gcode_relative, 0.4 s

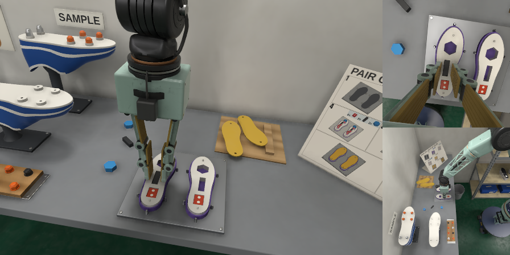R 849 -157 51, 0 0 -100, -1 -100 0, 24. Camera 444 -264 453, 82 7 -56, 13 -99 7

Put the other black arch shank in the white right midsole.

G91 G1 X15.2 Y14.2 Z28.4 A0.0 B0.3 C5.3 S27.6
